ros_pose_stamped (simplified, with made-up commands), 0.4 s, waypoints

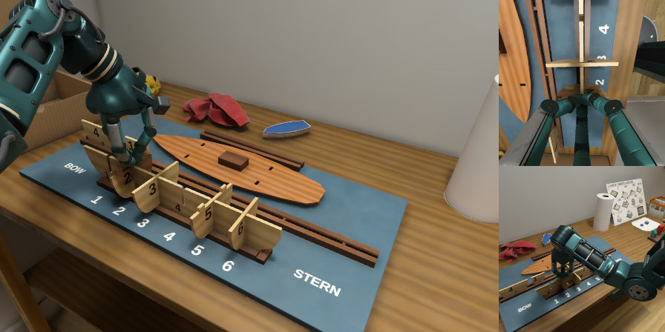R 268 343 111, 1 0 -100, -98 -18 -1, 0, tips 0 -7 153, 6 4 153, -7 4 152. Camera 290 -215 452, 28 78 -56, 95 -32 3
pose: {position: {x: 0.2683, y: 0.3428, z: 0.1107}, orientation: {x: -0.768, y: 0.641, z: -0.001, w: 0.004}}
gripper: {position: 0.0000}
thumb: {thumb_x: 0.0000, thumb_y: -0.0067, thumb_z: 0.1533}
index: {index_x: 0.0061, index_y: 0.0035, index_z: 0.1532}
middle: {middle_x: -0.0068, middle_y: 0.0039, middle_z: 0.1525}

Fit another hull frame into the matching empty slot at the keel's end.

pose: {position: {x: 0.2693, y: 0.3539, z: 0.1235}, orientation: {x: -0.726, y: 0.687, z: 0.014, w: 0.006}}
gripper: {position: 0.0200}
thumb: {thumb_x: 0.0000, thumb_y: -0.0181, thumb_z: 0.1523}
index: {index_x: 0.0163, index_y: 0.0097, index_z: 0.1520}
middle: {middle_x: -0.0162, middle_y: 0.0091, middle_z: 0.1524}
